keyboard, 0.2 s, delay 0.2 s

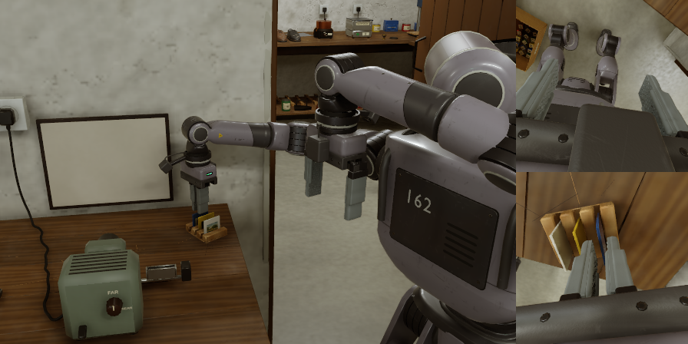R -149 612 1268, 1 100 1, -66 0 75, 14. L 125 379 813, 0 100 0, -52 0 85, 94. Camera 1540, 0 38 93, 100 0 0

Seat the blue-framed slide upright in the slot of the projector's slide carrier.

R> f2 x14
